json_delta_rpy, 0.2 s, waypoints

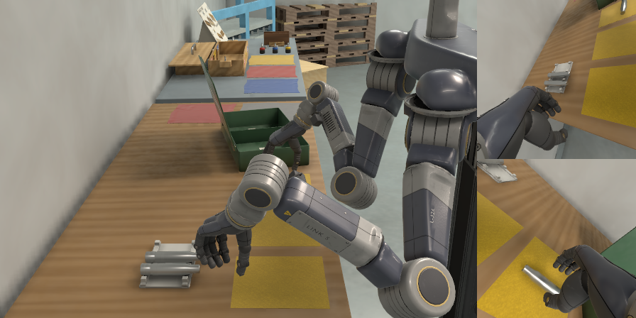R 358 -285 908, 0 0 -100, 100 3 0, 50, tips 15 14 124, 21 79 126, 4 79 125, -12 80 122, -28 81 109. L 466 318 977, -1 0 -100, -68 73 1, 33, tips 15 -23 125, 21 -70 125, 4 -71 125, -12 -71 122, -28 -73 109. Base. Camera 387 1178 1542, 6 -92 -38, -100 -5 -4

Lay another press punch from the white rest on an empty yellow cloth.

{"right": {"position": {"x": -4.0, "y": -0.7, "z": 10.0}, "rotation": {"roll": -0.1, "pitch": 0.0, "yaw": -0.5}, "thumb": {"thumb_x": 0.1, "thumb_y": 0.4, "thumb_z": 0.0}, "index": {"index_x": 0.0, "index_y": 0.1, "index_z": 0.0}, "middle": {"middle_x": 0.1, "middle_y": -0.4, "middle_z": 0.0}, "ring": {"ring_x": 0.0, "ring_y": 0.2, "ring_z": 0.0}, "little": {"little_x": 0.8, "little_y": 0.0, "little_z": -0.2}}, "left": {"position": {"x": 25.4, "y": -24.7, "z": -2.0}, "rotation": {"roll": -0.1, "pitch": -0.7, "yaw": -8.0}, "thumb": {"thumb_x": 0.1, "thumb_y": 0.0, "thumb_z": 0.0}, "index": {"index_x": 0.0, "index_y": 0.0, "index_z": 0.3}, "middle": {"middle_x": 0.0, "middle_y": 0.1, "middle_z": 0.0}, "ring": {"ring_x": 0.0, "ring_y": 0.1, "ring_z": 0.0}, "little": {"little_x": 0.1, "little_y": -0.7, "little_z": 0.1}}, "base": {"forward": -0.1, "left": -0.1, "turn_left": 0.0}}
